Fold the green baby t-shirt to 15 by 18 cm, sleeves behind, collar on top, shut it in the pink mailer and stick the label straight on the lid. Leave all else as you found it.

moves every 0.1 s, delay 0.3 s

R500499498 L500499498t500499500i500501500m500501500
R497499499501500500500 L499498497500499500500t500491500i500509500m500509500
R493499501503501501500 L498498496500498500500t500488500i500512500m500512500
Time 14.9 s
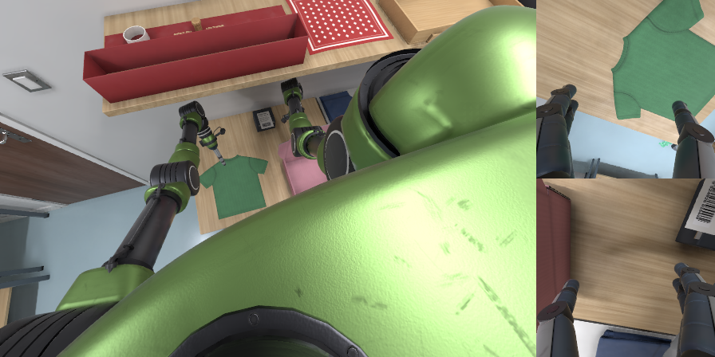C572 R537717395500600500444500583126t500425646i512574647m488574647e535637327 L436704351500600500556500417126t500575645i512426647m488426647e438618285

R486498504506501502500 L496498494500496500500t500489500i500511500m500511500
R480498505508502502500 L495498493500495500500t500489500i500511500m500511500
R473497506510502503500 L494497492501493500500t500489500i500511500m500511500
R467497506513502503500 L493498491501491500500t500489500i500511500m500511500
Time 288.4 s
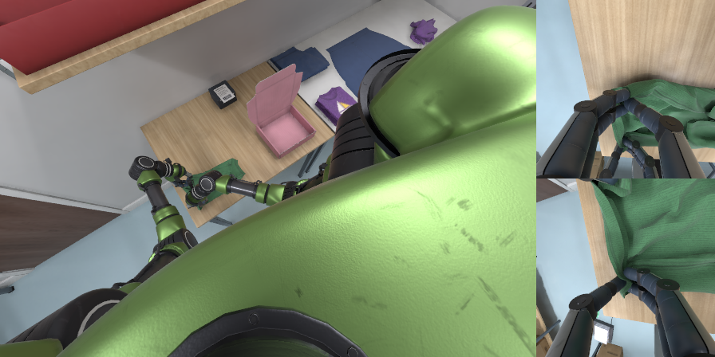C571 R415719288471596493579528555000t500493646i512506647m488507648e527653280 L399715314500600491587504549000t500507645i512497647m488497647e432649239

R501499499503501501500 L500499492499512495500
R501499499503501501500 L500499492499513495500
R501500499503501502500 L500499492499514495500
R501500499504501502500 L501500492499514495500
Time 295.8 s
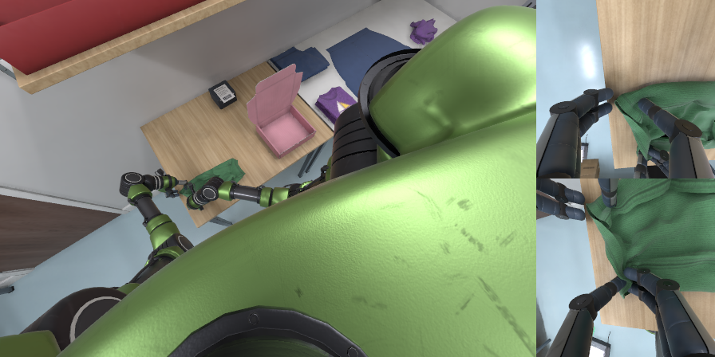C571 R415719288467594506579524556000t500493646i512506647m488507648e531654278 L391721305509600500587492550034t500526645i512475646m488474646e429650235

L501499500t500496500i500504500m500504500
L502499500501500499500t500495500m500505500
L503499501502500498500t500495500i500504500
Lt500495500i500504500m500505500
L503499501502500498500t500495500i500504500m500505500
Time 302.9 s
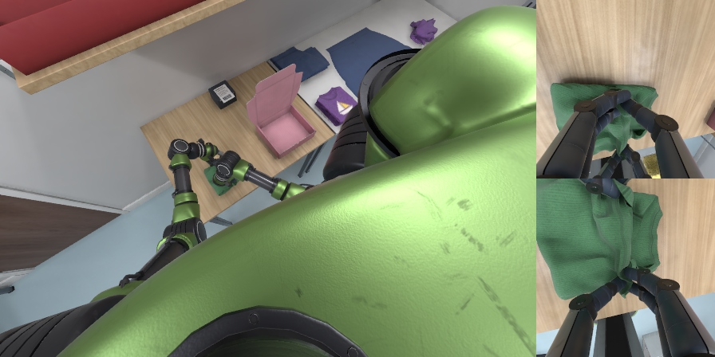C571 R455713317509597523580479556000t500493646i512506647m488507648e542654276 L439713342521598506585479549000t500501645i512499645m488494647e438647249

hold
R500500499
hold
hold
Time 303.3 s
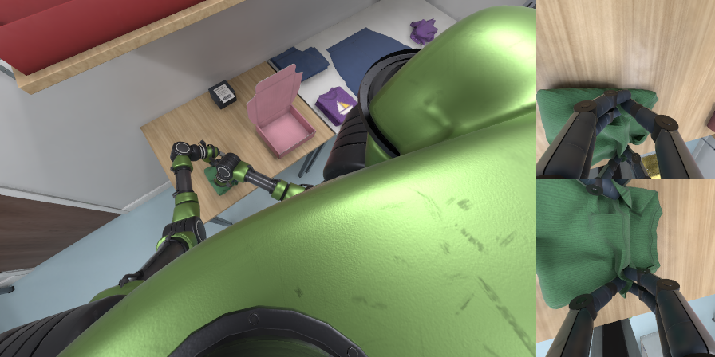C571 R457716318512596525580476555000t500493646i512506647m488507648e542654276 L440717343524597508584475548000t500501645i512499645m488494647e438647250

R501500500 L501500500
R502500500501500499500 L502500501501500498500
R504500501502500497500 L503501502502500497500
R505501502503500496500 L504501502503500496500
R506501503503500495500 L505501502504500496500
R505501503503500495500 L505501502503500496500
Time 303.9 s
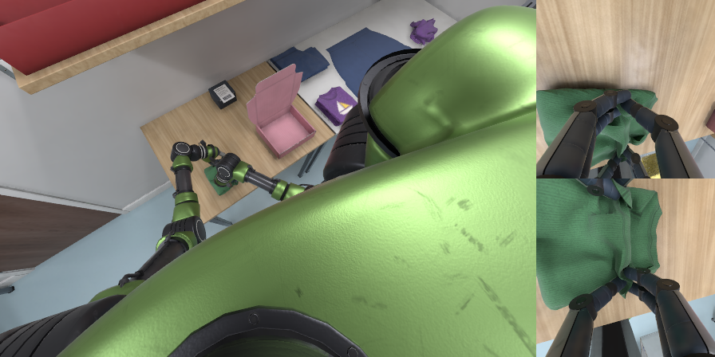C571 R457717318512596526580475555000t500493646i512506647m488507648e542654276 L441717343525596509584474548000t500501645i512499645m488494647e438647250

R505501502503500496500 L504500502503500496500
R504500502502500497500 L503500502502500497500
hold
L501500500501500499500
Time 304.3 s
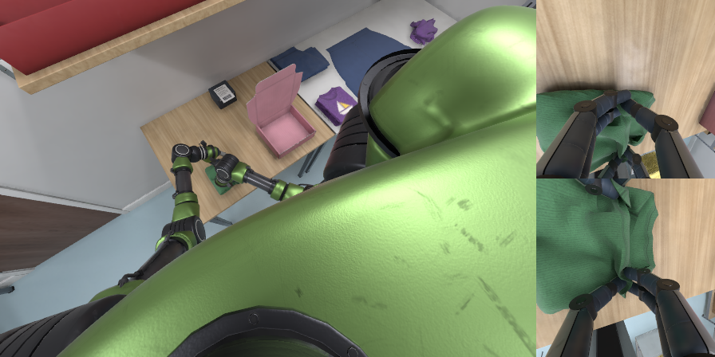C571 R459717319518594529578468554000t500493646i512506647m488507648e541654276 L442717344529595512582468547000t500501645i512499645m488494647e437647250

hold
R500500499
hold
hold
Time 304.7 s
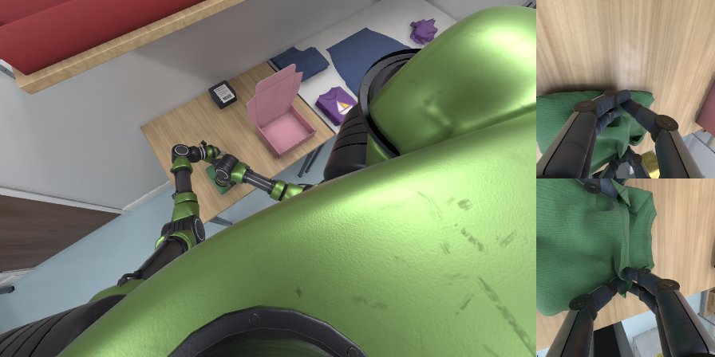C571 R460717320520593530577466554000t500493646i512506647m488507648e541654276 L443718345532594514582466546000t500501645i512499645m488494647e437646250

R501500500501500500500t500524486i500481490m500480490 Lt500480488i500513493m500519490
R501500500501500499500t500507494i500496496m500495495 L502499499501500499500t500497495i500498498m500504495
R502500500502500498500t500486499i500515499m500514499 L502499500501500498500t500514500i500483501m500488499
R502499500502500497500t500478500i500522499m500519499 L503500500502500497500t500527501i500478501m500482499
R503499501503500496500t500475501i500523500m500522500 L503500501502500497500t500528502m500476500
R504499502503500496500t500482500i500513500m500513500 L504500502503500496500t500518501i500485501m500485501
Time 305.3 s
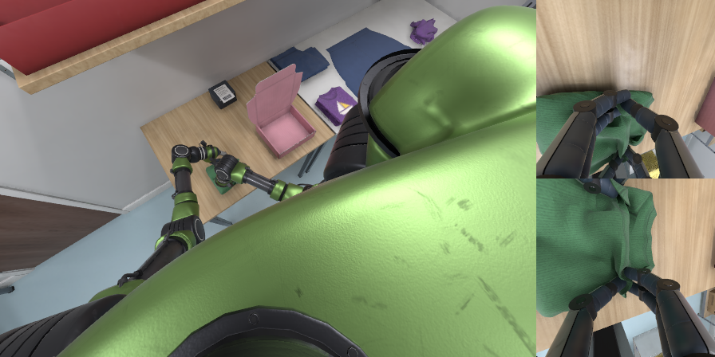C571 R460717320520593531577466554000t500493646i512506647m488507648e541654276 L443718345532594514581465546000t500501645i512498645m488494647e437646250

R505500502503500496500t500489499i500504500m500505500 L504500502503500496500t500507500m500489500
R506500502503500496500t500493500 L505499503503500495500
R506499503503500496500 L506498503503500496500i500498500m500495500
R507497504502500497500t500498501 L507497504503500497500m500497501
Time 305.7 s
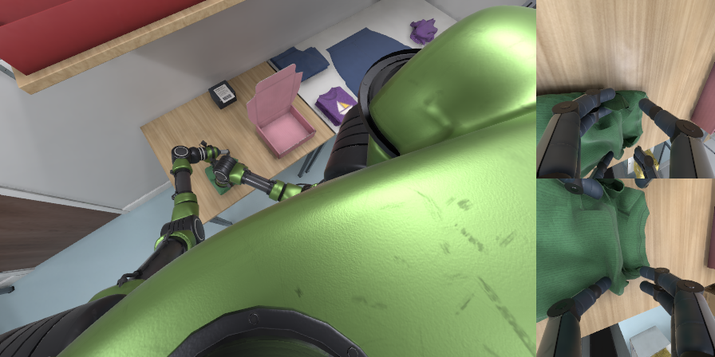C571 R461717321524591534576461553042t500470645i512529646m488528646e540654277 L444717346536592516580461545037t500529645i512476646m488473646e436646251

R507496504502500497500t500500501 L507496504502500498500
R507495504t500502500 L507495504501500498500m500500501
R506495503t500503500 L506494503501500498500m500501501
R504495502501500499500t500504500 L505495502m500502500
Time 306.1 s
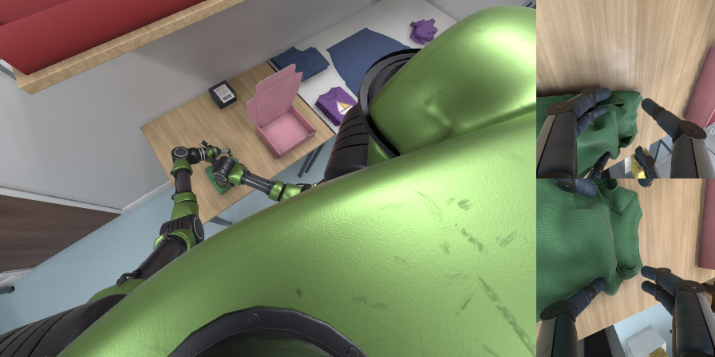C572 R462717322528589536574456551048t500464645i512529646m488529646e539654276 L446717347540589519578455543044t500531645i512471646m488468646e435646251

R503497501t500504500 Lm500502500
Lm500503500
Rt500502500
hold
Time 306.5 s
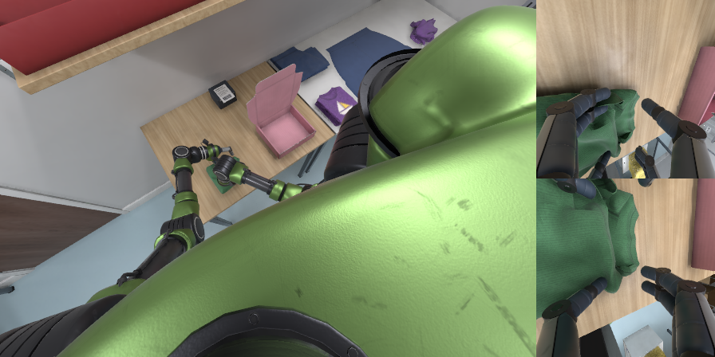C571 R465715323529588538573454551045t500467645i512529646m488529646e540654276 L448715348542588521577453543044t500531645i512471646m488468647e437646252

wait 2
R500497499499500501500 L501497499499500501500
R501494500498500503500 L501494500498500503500
R502491500497500505500 L501490500497500505500
R503488501496500507500 L502487500495500506500
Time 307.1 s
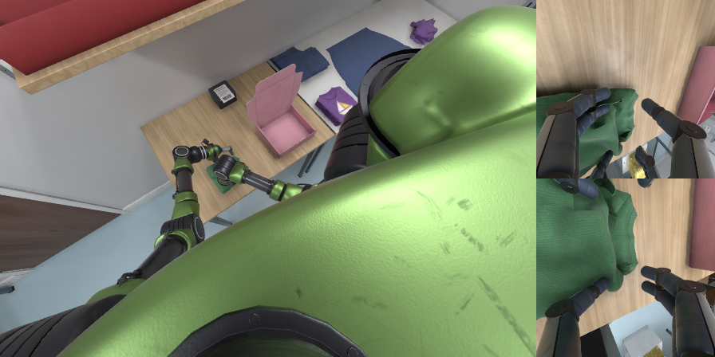C571 R465715324530587538573453550042t500470645i512529646m488529646e540654276 L448715349542588521577453543043t500531645i512471646m488471647e437646252

R503485501494500508500 L502485500493500508500
R502484501493500510500 L502484500492501509500
R502485501492500511500 L502484501492501510500
R501486500492500511500 L502485500492500511500
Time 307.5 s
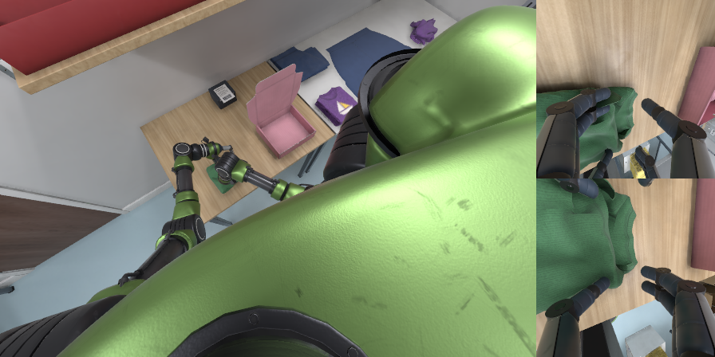C571 R465713324526590536574458552042t500470645i512529646m488529646e542654275 L448713349539590518579457545043t500531645i512471646m488471647e438646251

R502488500492500511500 L502486500492500511500
R501488500492500511500 L501487499492500511500
R501489500492500510500 L501488499492500511500
R501490499492500510500 L500489498492500511500
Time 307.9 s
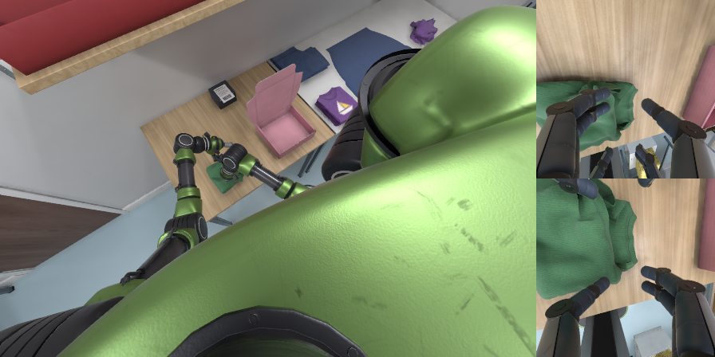C571 R465708324515595527579472555042t500470645i512529646m488529646e545654273 L449708349529595509583471547043t500531645i512471646m488471647e439646253

R500491499492500511500 L500491497491500511500
R500492499492500511500 L500492498492500511500
R500494499493500509500 L500493498493500510500
R499496499494500508500 L500495497494500508500
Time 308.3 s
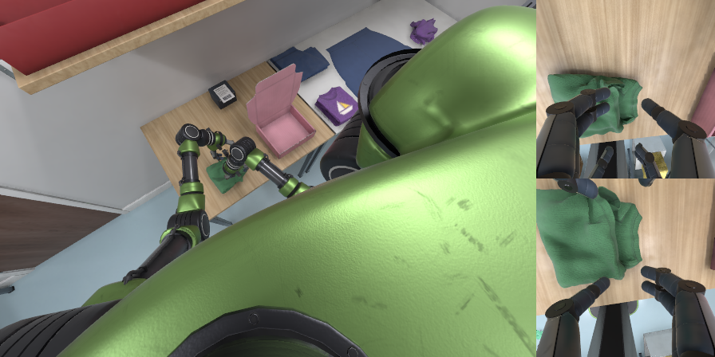C572 R465703324501599516582490557042t500470645i512529646m488529646e546654270 L449703348514599498586489549043t500531645i512471646m488471647e440645256

R499497499495500506500 L500497497495500506500
R499498499497500505500 L500498498496500505500
hold
R500499498499500501500
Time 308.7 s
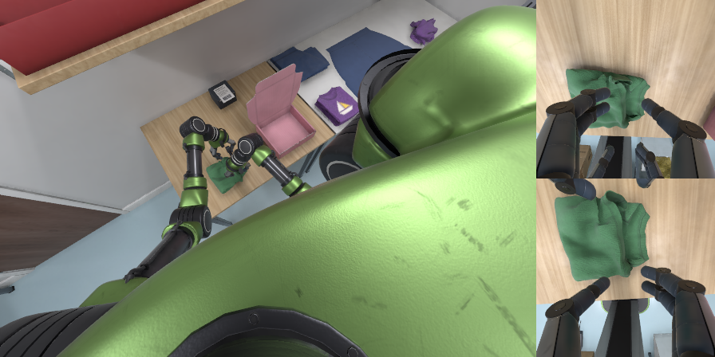C572 R465701324490599508582504557042t500470645i512529646m488529646e547654269 L448701348502599490586503550043t500531645i512471646m488471647e443643259

hold
hold
R500500499
hold
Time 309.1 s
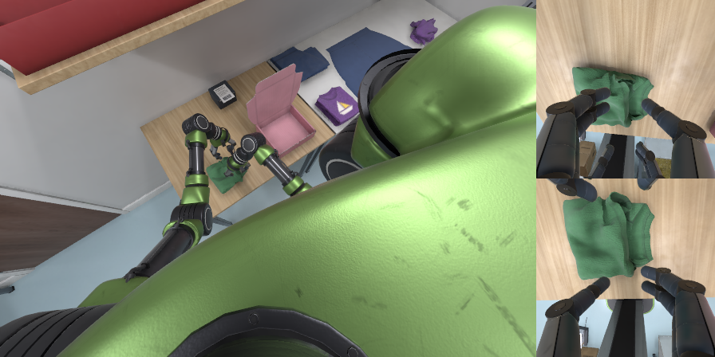C572 R464701323484599504581511557042t500470645i512529646m488529646e547654269 L448701347497599486586510550043t500531645i512471646m488471647e444642261

hold
R501501500t500491500i500509500m500509500 L501501499t500508500i500491500m500491499
R501503501500500501500t500483500i500517500m500517500 L502503499t500517500i500483500m500483499
R502506502t500481500i500519500m500519500 L503506499499500501500t500519500i500481500m500481500
R502508502499500502500 L503507500499500502500t500513500
R503510503498500502500i500507500 L504510500498500503500
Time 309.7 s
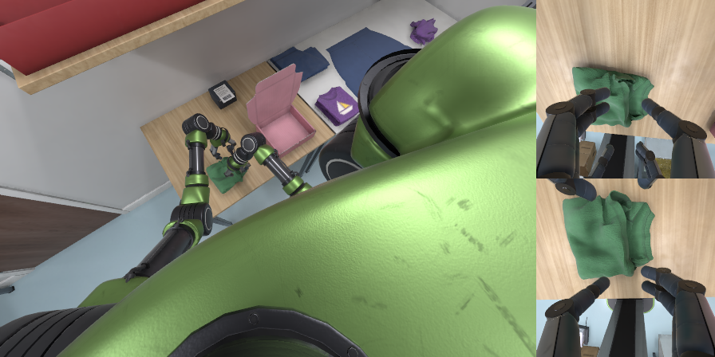C572 R465701323484599504581511557043t500469645i512529646m488529646e547654269 L448701347497599485586510550043t500531645i512471647m488471647e444642261

R503512503498500503500 L505512500498500503500
R503513503498501503500 L504513500498500503500
R502513502498500503500 L503513500498500503500i500499500
R501514502499500503500 L503513500
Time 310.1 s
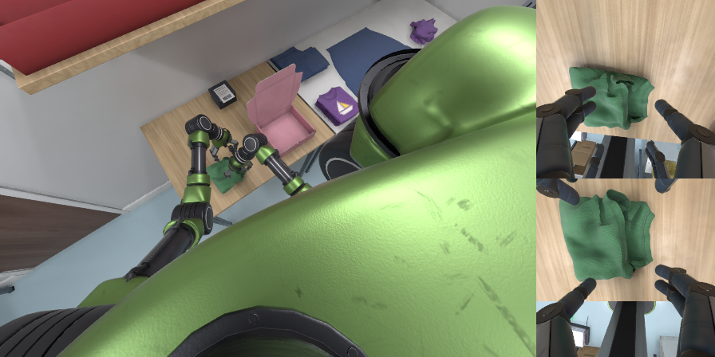C571 R465704325482598502581513557082t500450645i512549647m488549647e547654269 L449704348495599484586512550082t500550645i512451647m488451647e444641262

R501514501499500502500 L502513499499500502500
R501514500 L501514499
R500514499 L500514499
R500514499500500501500 L500514499
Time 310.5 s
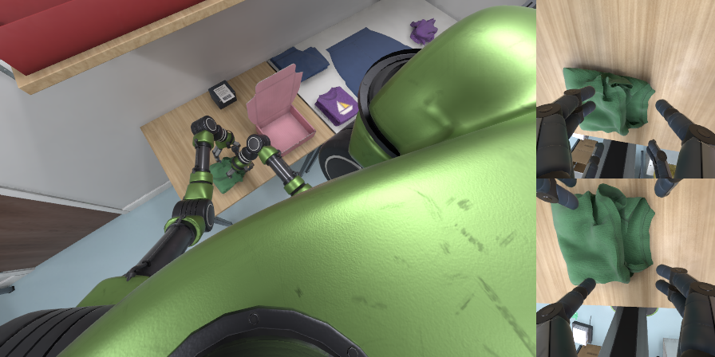C572 R466709326479598500581518556083t500449645i512550647m488549647e546654268 L450709348492598481585517549083t500551645i512451647m488451647e445640264

R500514499 L500513499
R500512499 L500512499
R500510499 L500511499
R500508499 L500508499
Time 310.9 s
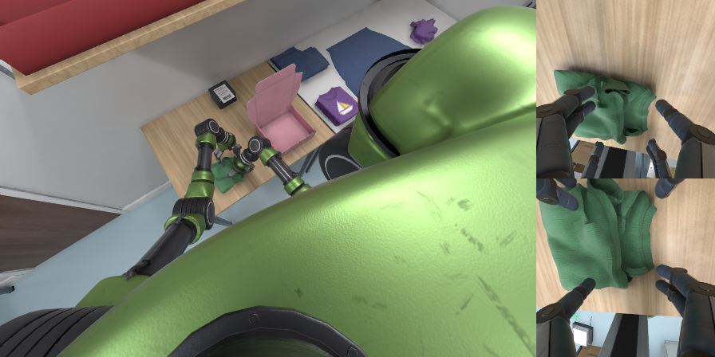C572 R466714326478597499581519556083t500449645i512550647m488549647e546654269 L450714348491598481585518549083t500551645i512450647m488451647e446639265

R500506499 L500506499
hold
hold
hold
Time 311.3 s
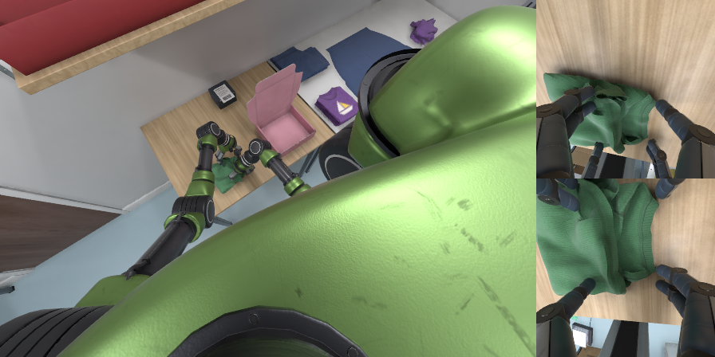C572 R466718326477597499580519556083t500449645i512550647m488549647e546654269 L451718348491598481585518549083t500551645i512450647m488451647e446639266

hold
R501500500t500509500i500492500m500492500 L501500500500500501500t500491500i500508500m500508500
R502500500499500501500t500512500i500488500m500488500 L502500500t500488500i500512500m500511500
R503500501t500512500i500488500m500488500 L503500501499500501500t500488500i500512500m500511500
R503500501499500501500t500503500i500498500m500498500 L503499501499500501500t500497500i500502500m500502500
R503500501499500501500t500511498i500492499m500492499 L503500501t500489498i500508499m500509499
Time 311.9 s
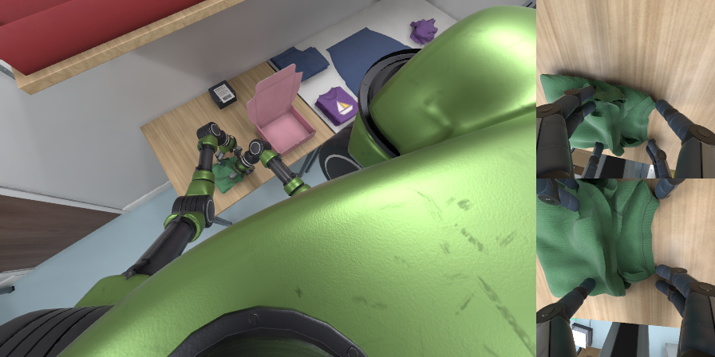C572 R466719326477597499580519556080t500451645i512548647m488548647e546654269 L451719348490598481585518549080t500549645i512452647m488452647e446638267

R503500501t500502500i500498500m500498500 L503500501499500502500t500478495i500516497m500517497
R503500501499500501500t500512498i500490499m500490499 L503500501t500472493i500522496m500522496
R503500501t500518496i500485497m500485497 L503499501i500518497m500517497
R503500501500500502500t500515497i500488498m500488498 L503500501499500501500t500493499i500510499m500509499
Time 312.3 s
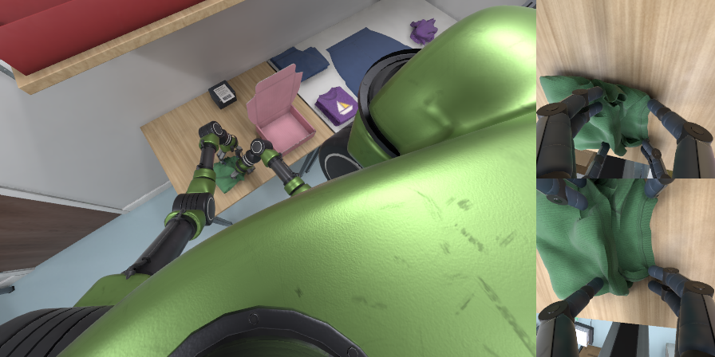C572 R467719327476597498580521556059t500462645i512538647m488538646e545654269 L451719349489597480585520549059t500538645i512462646m488462647e446637268

R503500501t500507499 L503500501t500501503i500503501m500503501
R503501501499500502500t500501501i500497501m500497501 L503500501499500502500t500504504i500500502m500500502
R503500501t500498502i500499501m500499501 L503500500t500504504i500498502m500499502
R502500501t500498502i500500501m500500501 Lm500499501
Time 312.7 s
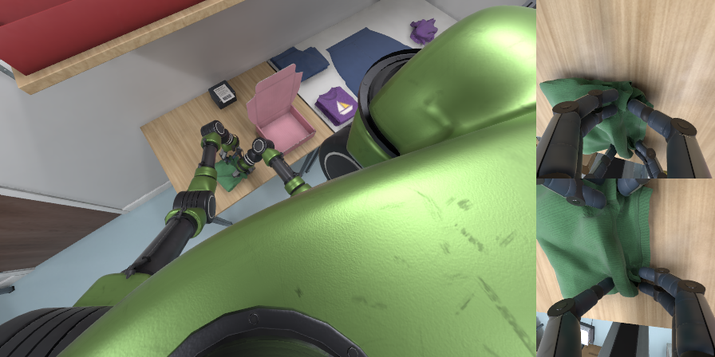C572 R468719327475597497580523556032t500477643i512526645m488526645e545654269 L452719349488597479585522549013t500512639i512482643m488482643e447636270

Ri500500501 L501499500
Rt500499501m500501501 Lt500501501i500500501
Ri500500501 Lt500501501m500499501
hold
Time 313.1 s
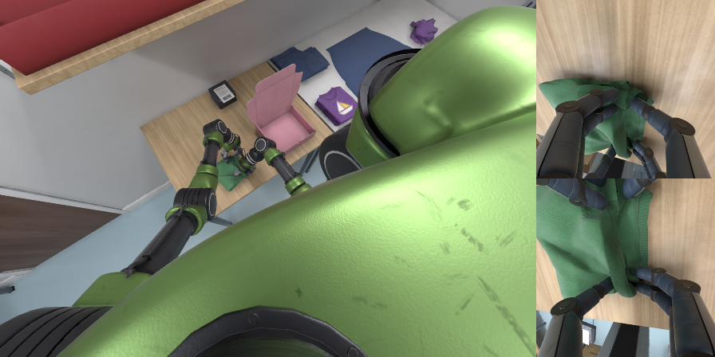C572 R469720328473596496579525556027t500478644i512522645m488522645e545654269 L453720350486596477584524549017t500516644i512482645m488482645e448635272

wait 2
R500501499499500500500t500505499i500496499m500495499 L500501499501501501500t500495498i500505499m500505499
R501502499498500499500t500514495i500489496m500489497 L500502499t500486494i500511496m500512496
R501502500498500499500t500522491i500482494m500482494 L500502498502501502500t500479489i500517493m500518493
R500502500498499499500t500521491i500483494m500483494 L500502498t500481491i500516494m500516494
R500501500497499501500t500514494i500487496m500487496 L500501498501500502500m500511496
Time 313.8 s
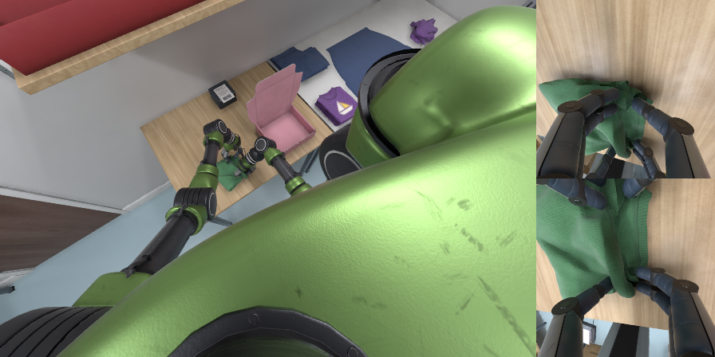C572 R469720328473596495579525555024t500479644i512521646m488521646e545654269 L453720350485596478584524548014t500515644i512484646m488484646e448635272

R500501499497499502500t500512495i500488496m500489497 L500500499499500503500
R500501499497500504500 L500500499498500504500t500489495i500511496m500510496
R499501498497500504500t500513494i500487495m500489496 L499500499498500504500
R498501498497500504500 L498500498498500504500t500488494i500512495m500511495
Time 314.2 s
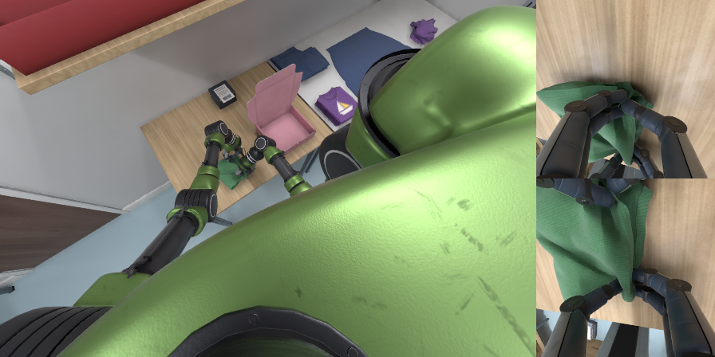C572 R469721328473596493579526555001t500492640i512512643m488509643e543654271 L453721350483596479584525548000t500503639i512493643m488494643e448635271

R498501497497500504500t500514494 L498500498497500504500
R497500497497500504500i500486495m500489495 L498500497497500504500t500488494i500512495
R497500497497500505500 L498500497497500504500m500511495
R496501497497500505500t500514493m500488495 L498500497498500504500
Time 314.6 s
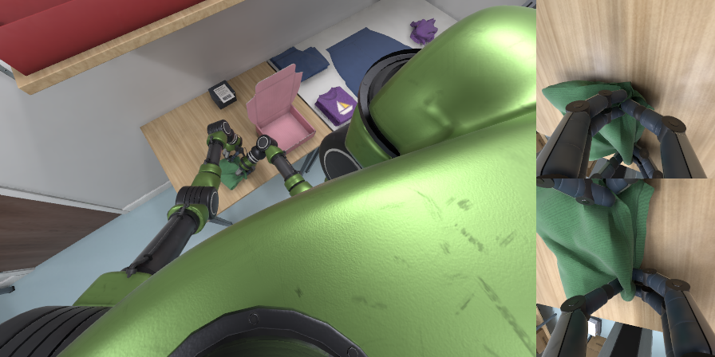C572 R469721328468594488578533554000t500492640i512511644m488509643e543654271 L453721350478595477583531547000t500503640i512493644m488494643e449634273

R496501496497500504500t500515493i500485494 L498500497498500503500t500487493i500513494m500512495
hold
Rm500487495 L499499498499500501500
L499499499
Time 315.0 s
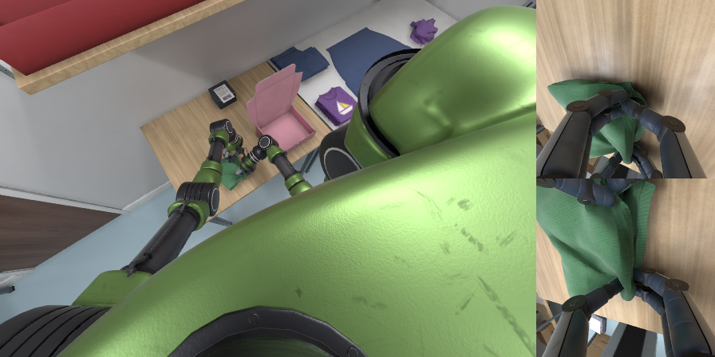C572 R468721327463592485575539553000t500493641i512511644m488509644e542654272 L452721349473593473581536546000t500503640i512493644m488494643e450632275

Ri500484493
Rt500516492
Rm500487494
hold
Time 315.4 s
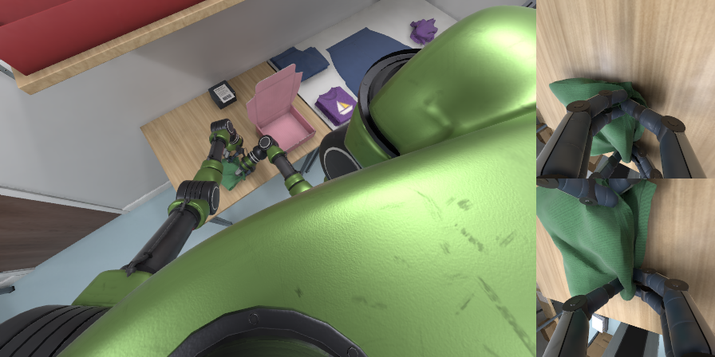C572 R467721327462591484575541552000t500493642i512511645m488508644e542654272 L452721349472592472580538546000t500503640i512494644m488494644e450631276

L499499498
hold
L499500498
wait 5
R499498498501500500500 L499497498
R499496498 L498495498501500499500
R498493497502500499500 L498492497
R498490497502500498500 L497490497501500498500
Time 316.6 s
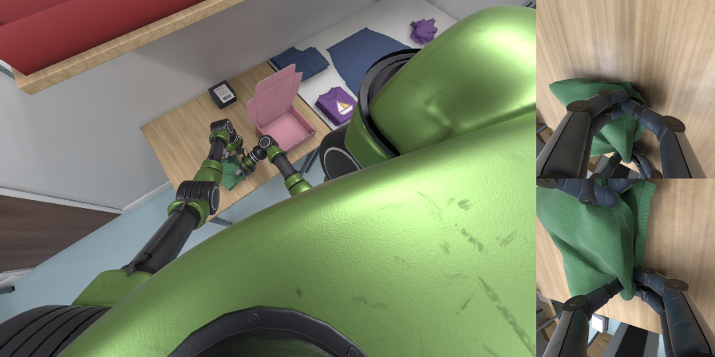C572 R467721327462591484575541552000t500493642i512511645m488508644e542654272 L452721349472592472580538546000t500503640i512494644m488494644e450631276

R497487497503501498500 L497487497501500498500
R497484497503501498500 L497485496502500498500
R496483497503501498500 L497484496502500498500
R496483497504500497500m500486494 L496483496502500497500
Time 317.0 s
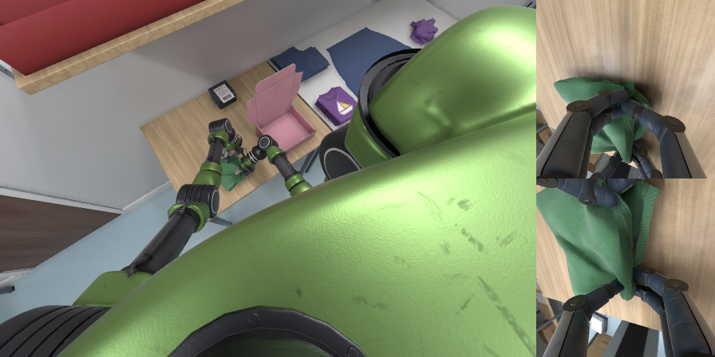C572 R467720327462591485575540553000t500493641i512511645m488508644e543654271 L451720349473592473581537546000t500503640i512494644m488494644e450633273

R497485496 L496485496
R497487496503500498500 L497487496501500498500
R498490497 L498490497
R498492498 L499492498501500499500
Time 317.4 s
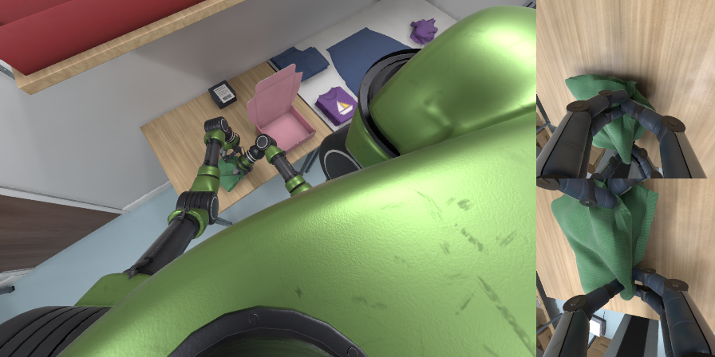C572 R466714326465593489577535553000t500493641i512511645m488508644e544654269 L450714348476594475582533547000t500503640i512494644m488494644e449637269

R499495499501500500500
hold
hold
hold
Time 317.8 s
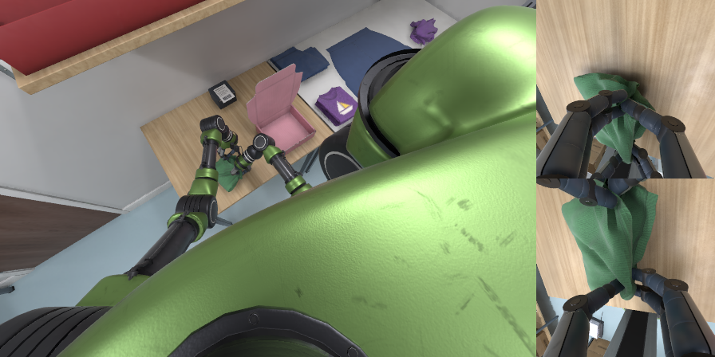C572 R465710325467594492578532554000t500493641i512511645m488508645e545654268 L449710347478595476583531547000t500502640i512494644m488494644e448639267

R500499499 L499499498
R498497498501500499500 L498497497
R497494496502501499500 L496494496502501499500
R494491495503501499500 L495491495503501499500
R493488493505501499500 L493488493504501499500
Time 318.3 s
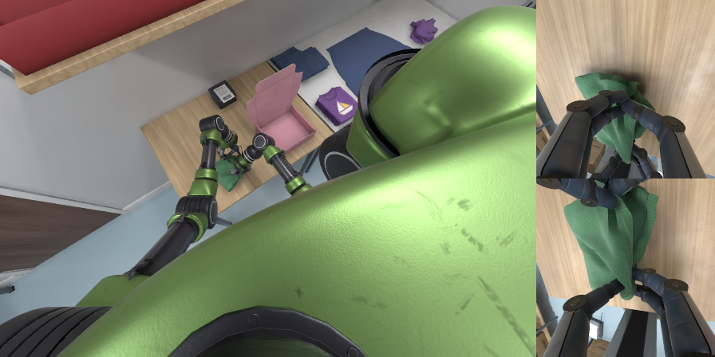C572 R465710325467594492578531554000t500493641i512511645m488508645e545654268 L449709347478595477583531547000t500502640i512494644m488494644e448639266

R491485492506501499500 L491484492506501498500
R491482491507501499500i500484493 L490482491507501498500
R491480492507501499500 L491481492507501498500
R492480493508501498500 L492480493507501498500
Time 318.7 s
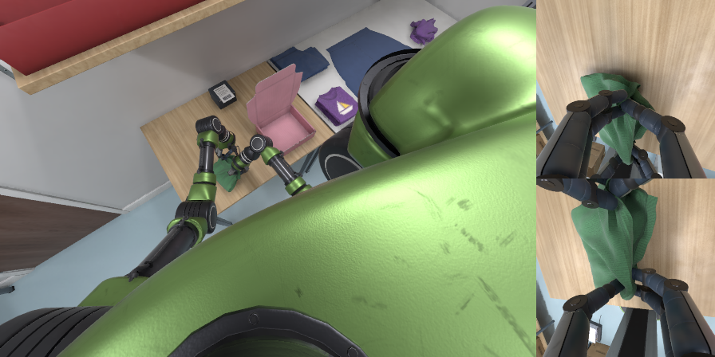C572 R463706324469595497579528555000t500493641i512511645m488508645e547654267 L447706346479596481583528548000t500502640i512494644m488494644e447641263

R494480494508501498500t500516492 L493480494507501498500
R495480495508501498500 L495480495507501498500m500512494
R497480496507501499500 L497481497507501498500
R498480497507501499500 L498481497506501498500
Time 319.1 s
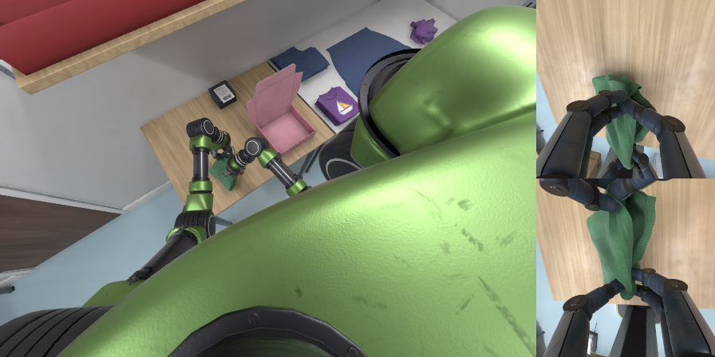C572 R460700322471595506581521555000t500493641i512510645m488508645e549653265 L444700344482598490585521548000t500502640i512494644m488494644e445645255

R500481498507501499500 L499481498506500499500
R501481499507501500500 L501480499506500500500
R503481500507500500500 L503480500507500500500
R504481501507500500500 L505480501507501500500
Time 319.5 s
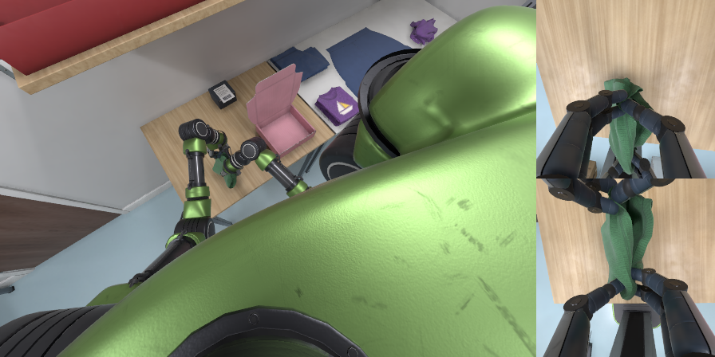C572 R459694321473595514581515556000t500494642i512511645m488508645e551653265 L443694343484599497586515548000t500502640i512494644m488494644e444647250

R505481502506500500500 L506481503507501500500
R506481503506500500500 L506481503506500500500
R508481504506500500500 L507481504506500500500
R509480505507501500500 L508481505506500500500
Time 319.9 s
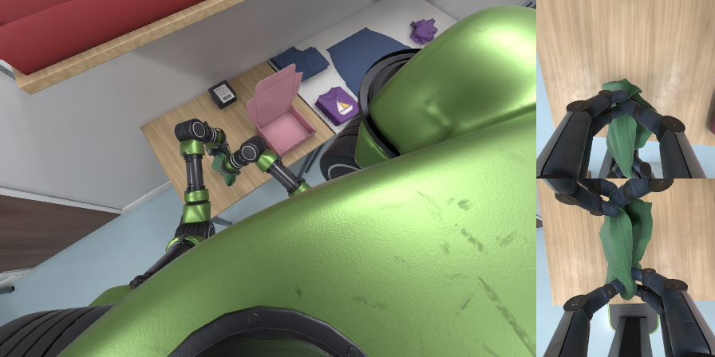C572 R459686322473593523582509557000t500494641i512511645m488508645e553653264 L444686344484599507586510549000t500502640i512494644m488494644e445648247

R511481506507501500500 L511481506506500501500
R511481507507501500500 L512481507506500501500
R511483507506500500500m500485493 L512483507506501500500
R510485507505500500500 L510486506505501500500
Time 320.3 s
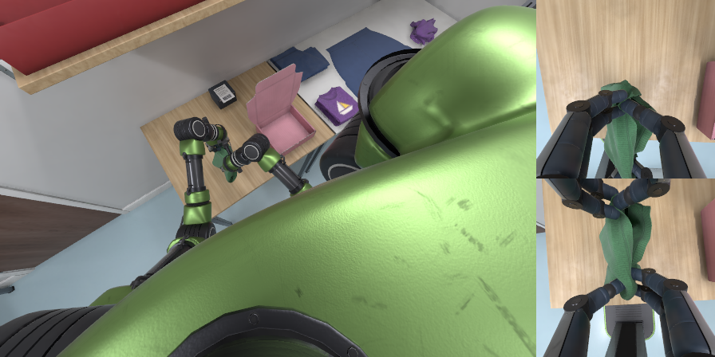C572 R462679324473591531582505557000t500494641i512511645m488508645e555652263 L447679346484598514587507550000t500502640i512494644m488494644e445649247

R509489505504500500500 L508489505504500500500
R507492503 L507491504503500500500
R504495501502500500500i500483492
hold
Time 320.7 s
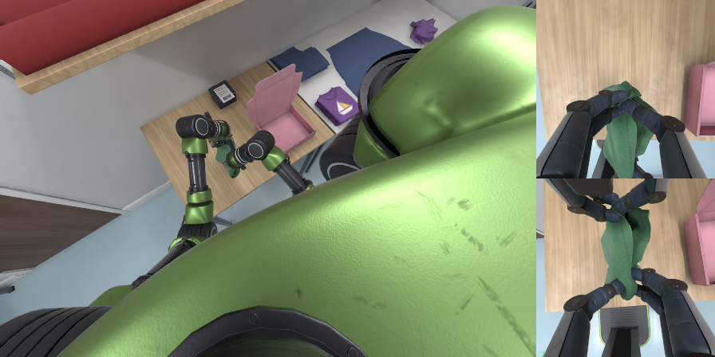C572 R466674327473589537582501557000t500494641i512511645m488508645e556652261 L450674349484597521587504549000t500502640i512494644m488494644e446649247

hold
hold
hold
hold
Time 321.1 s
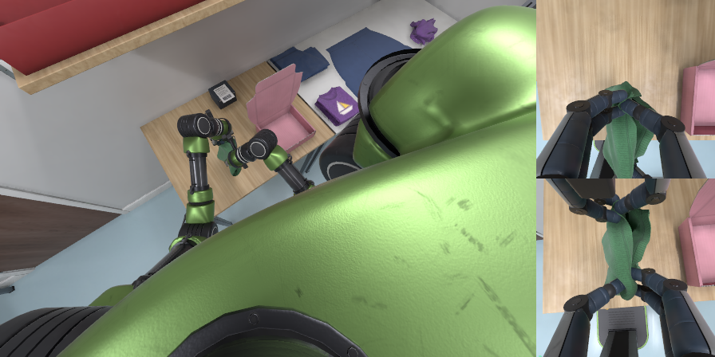C572 R467672327473588539582500557000t500494641i512510645m488508645e556652260 L452672350484596522587503550000t500502640i512494644m488494644e447648248

hold
hold
hold
hold
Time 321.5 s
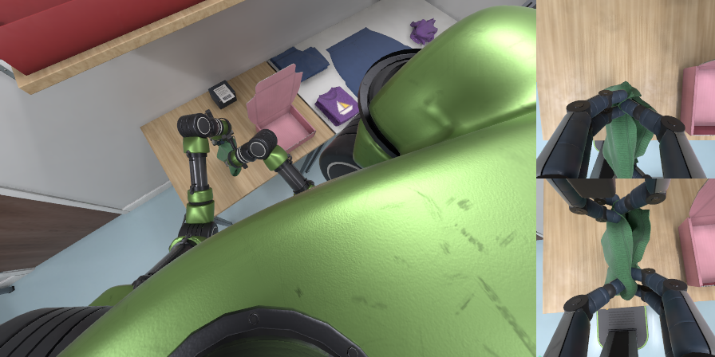C572 R467672327473588539582500557000t500494641i512510645m488508645e556652260 L452672350484596522587503550000t500502640i512494644m488494644e447648247

hold
hold
B500495500
B500486500
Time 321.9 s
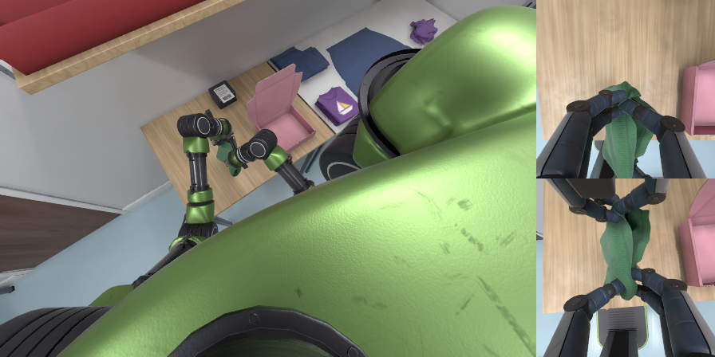C572 R467672327473588539582500557000t500494641i512510645m488508645e556652260 L452672350484596522587503550000t500502640i512494644m488494644e447648247

B500477500
B500469500
B500462500
B501455499
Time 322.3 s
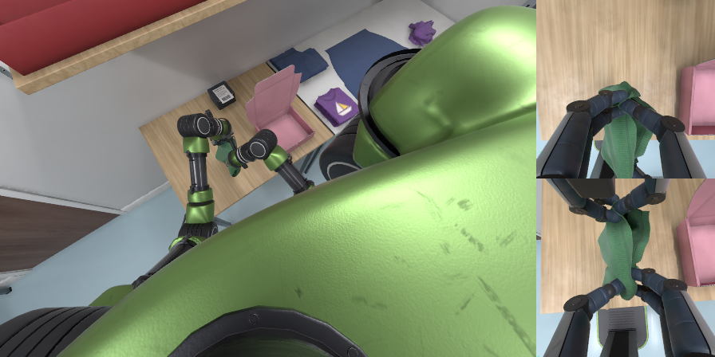C572 R468672328474588539582499557000t500494641i512510645m488508645e558652261 L453672350485596523587502550000t500502640i512494644m488494644e449648249

B501449499
B500444500
B500440500
B500437499
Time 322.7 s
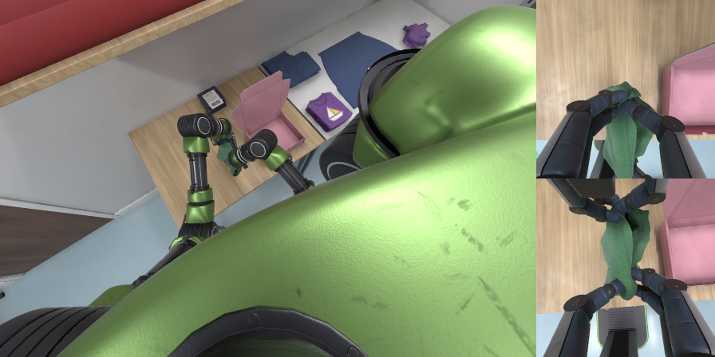C572 R470671330473588539582500557000t500494641i512510645m488508645e557650262 L455671352484596522587503550000t500502640i512494644m488494644e448647249

B501435499
B501434499
B500435499
B500437499
